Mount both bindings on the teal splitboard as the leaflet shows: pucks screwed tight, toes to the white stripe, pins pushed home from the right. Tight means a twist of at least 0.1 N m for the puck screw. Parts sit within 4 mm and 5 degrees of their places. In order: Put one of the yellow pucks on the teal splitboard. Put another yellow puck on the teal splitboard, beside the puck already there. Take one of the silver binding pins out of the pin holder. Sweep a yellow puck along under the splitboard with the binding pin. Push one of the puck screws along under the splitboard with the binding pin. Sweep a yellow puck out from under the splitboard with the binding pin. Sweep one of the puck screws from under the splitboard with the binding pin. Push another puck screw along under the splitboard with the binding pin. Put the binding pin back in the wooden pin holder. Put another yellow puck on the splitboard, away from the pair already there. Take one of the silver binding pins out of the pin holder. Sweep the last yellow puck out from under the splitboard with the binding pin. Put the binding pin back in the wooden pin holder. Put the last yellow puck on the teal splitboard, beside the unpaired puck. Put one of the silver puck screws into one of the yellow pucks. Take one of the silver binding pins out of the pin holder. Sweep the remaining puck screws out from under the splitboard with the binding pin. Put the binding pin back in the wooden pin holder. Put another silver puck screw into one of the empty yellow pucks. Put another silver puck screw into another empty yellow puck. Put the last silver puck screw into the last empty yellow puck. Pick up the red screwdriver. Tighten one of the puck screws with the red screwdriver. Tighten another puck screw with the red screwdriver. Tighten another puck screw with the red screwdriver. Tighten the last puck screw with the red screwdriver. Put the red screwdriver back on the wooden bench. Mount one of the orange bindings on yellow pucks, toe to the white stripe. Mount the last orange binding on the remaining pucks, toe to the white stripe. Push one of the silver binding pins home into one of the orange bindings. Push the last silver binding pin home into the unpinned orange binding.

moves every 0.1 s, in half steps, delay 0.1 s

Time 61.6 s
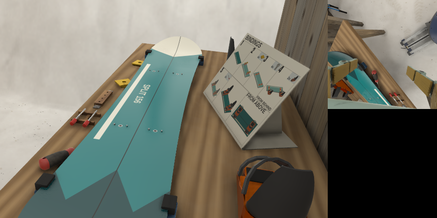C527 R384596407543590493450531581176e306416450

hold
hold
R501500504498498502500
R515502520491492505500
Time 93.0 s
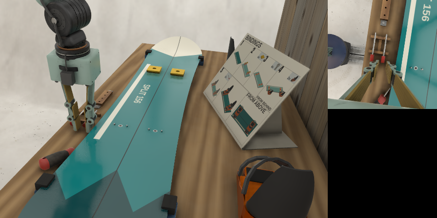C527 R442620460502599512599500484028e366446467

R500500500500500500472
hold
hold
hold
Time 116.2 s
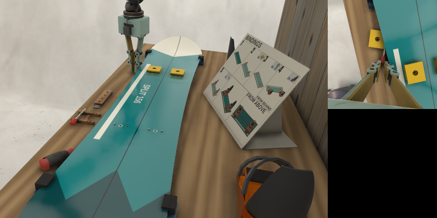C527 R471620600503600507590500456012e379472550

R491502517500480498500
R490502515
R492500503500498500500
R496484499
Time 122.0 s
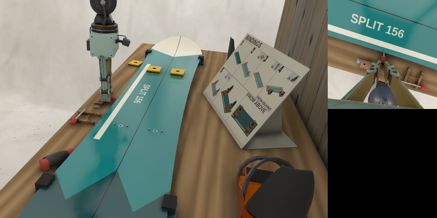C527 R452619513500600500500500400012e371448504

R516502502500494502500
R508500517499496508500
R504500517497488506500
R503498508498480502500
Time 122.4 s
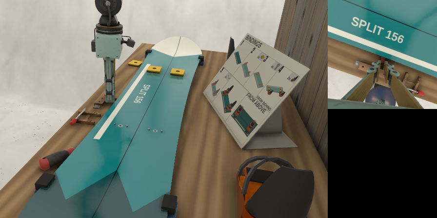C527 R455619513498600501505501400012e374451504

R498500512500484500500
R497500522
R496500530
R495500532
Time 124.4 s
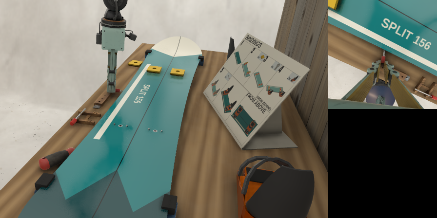C527 R453619533495600499515500401012e374452516

R496500524
R495500532
R495500532
R494498529500500502500
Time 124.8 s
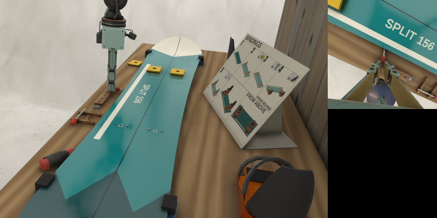C527 R452619537495600499515500401012e373453518

R492496527501500504500
R494496527
R496498530
R496500530
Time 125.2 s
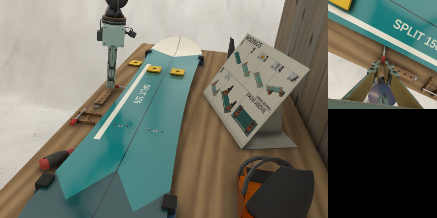C527 R451618543494600499515500401012e373453522

R496502530
R496506528501500496500
R498508528501500492500
R496510530502500488500
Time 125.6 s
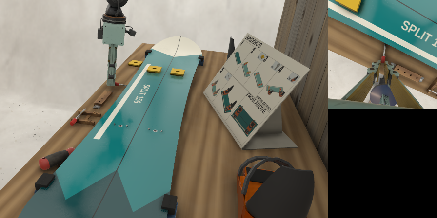C527 R450619550495600499515500401012e372453526

R496512530504500486500
R494510529503500490500
R494502529
R495498532
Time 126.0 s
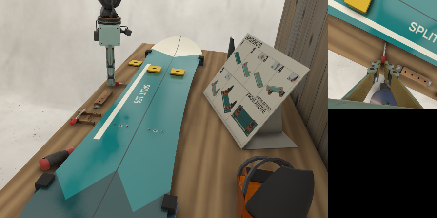C527 R449621556502600501515500401012e369452529

R496498530
R496500530
R496500530
R496500530
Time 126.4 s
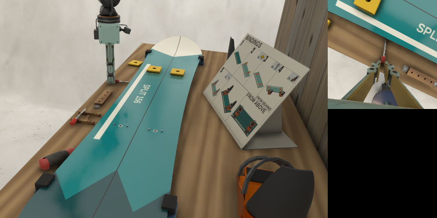C527 R448621562502600501515500401012e369452533

R496500530
R495500532
R495500532
R496500530
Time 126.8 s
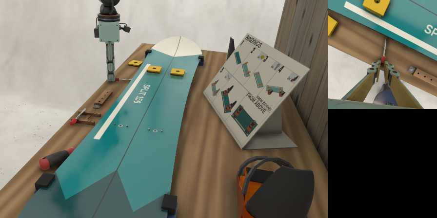C527 R447621569502600501515500401012e368453536

R496500530
R494502529
R494502529
R496500530
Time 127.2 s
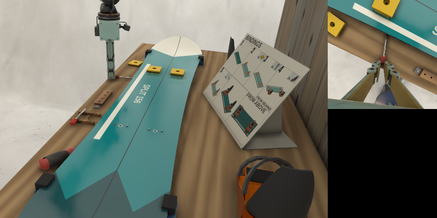C527 R446621575502600501515500401012e367454540

R496498530
R496500530
R496500530
R496500530
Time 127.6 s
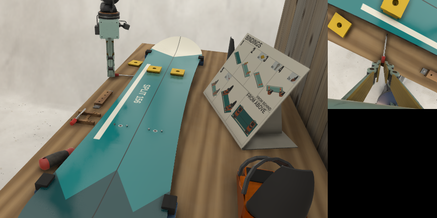C527 R445621582502600501515500401012e366455544

R494498529
R493500531
R496500528
R501500510
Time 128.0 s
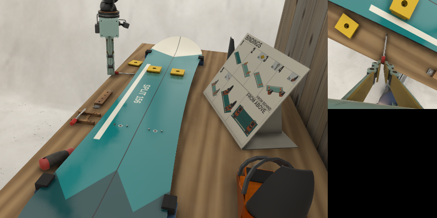C527 R444621588502600501515500401012e365456547

R501498492
R502486488
R499472494
R485454492
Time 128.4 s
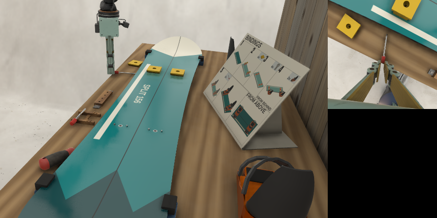C527 R444620588502600501515501401012e365455547

R468448483498500500500
R446454470
R431470461
R429486461
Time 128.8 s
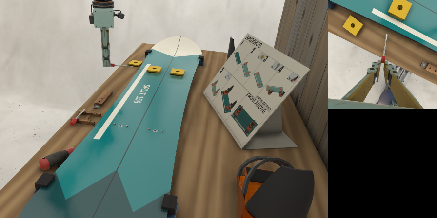C527 R437610585503600501515501401012e357446543

R438494467
R464500481
R489502492
hold
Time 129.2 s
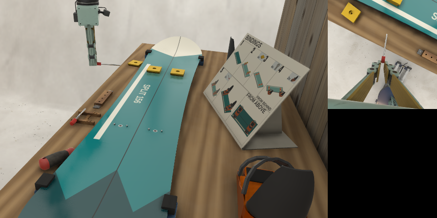C527 R425608578504600501515501401012e349439539

hold
R517500509512504490500
R536498517524510477500
R551496522529514466500
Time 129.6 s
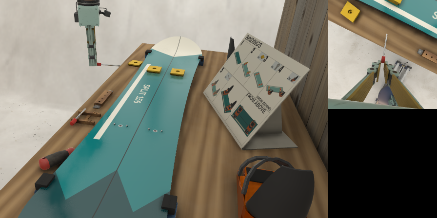C527 R426608579505600503514502401012e350439538

R559494525528514458500
R559494523523512455500
R556492520515506454500
R555494524511504455500
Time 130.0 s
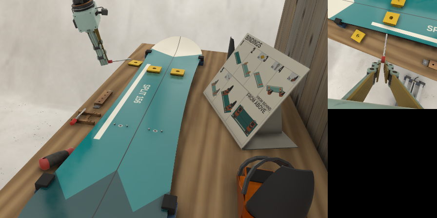C527 R439608584535592520508519402012e347436536

R557494525509506453500
R564496522507510451500
R565492526504512446500
R567492526498516445500
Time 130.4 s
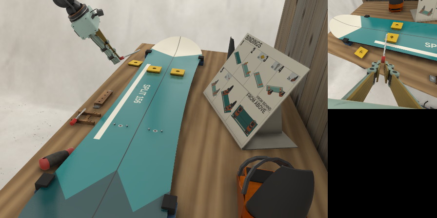C527 R450607589559577524510522403012e349439541

R567494526492520442500
R565494524488522442500
R559494523484524441500
R553494522482524443500
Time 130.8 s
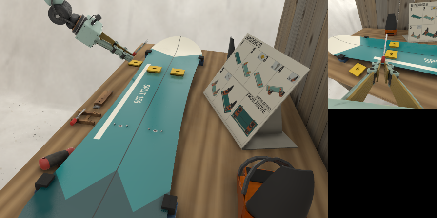C527 R464605594585551513506515401012e356453558

R547494521482524445500
R544496519483526449500
R538496518485526451500
R526498514489520462500
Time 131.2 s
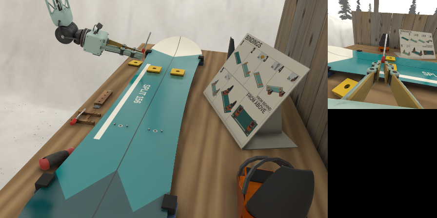C527 R475604598598519494493503400012e363476579

R513498506494512475500
R504498503
hold
hold
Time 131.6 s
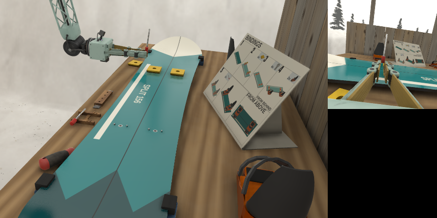C527 R479604600599500483483500401012e367492589

R495500477
R491500450
R489500424
R487500409
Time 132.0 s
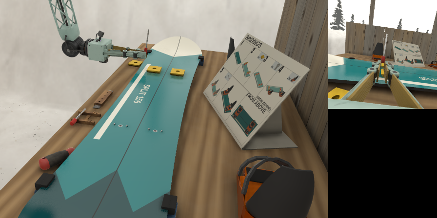C527 R478604595599500483483500401012e368490586

R485500399
R483498396498502498500
R483500398
R486500405
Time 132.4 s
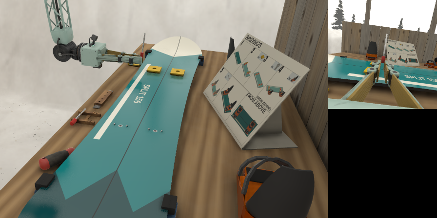C527 R475604575599501485485500401012e374487575

R489500422
R492500442
R495500465
R497500481
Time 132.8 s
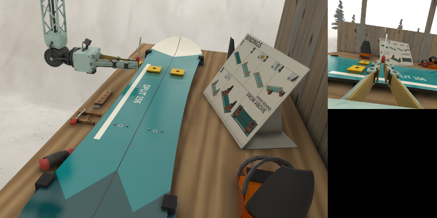C527 R472603558599500485485500401012e380486566

hold
hold
R500500500
hold
